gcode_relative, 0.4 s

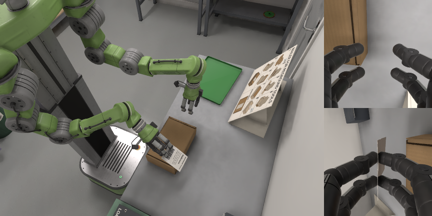R 548 -67 980, 81 -14 -57, -56 9 -82, 0, tips 18 -6 146, 18 6 145, -18 5 146, -18 -7 146. L 545 202 951, 0 -14 -99, 4 99 -14, 37, tips 19 26 147, 18 -26 147, -18 -26 147, -18 27 146. Base. Camera 769 -392 1900, -31 47 -83, 90 44 -9

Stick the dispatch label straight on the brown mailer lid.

T1 G91 G1 X-41.5 Y65.9 Z-7.8 A0.2 B0.2 C-0.6 S0.0
T2 G91 G1 X0.0 Y0.0 Z0.0 A0.0 B0.0 C0.0 S36.4
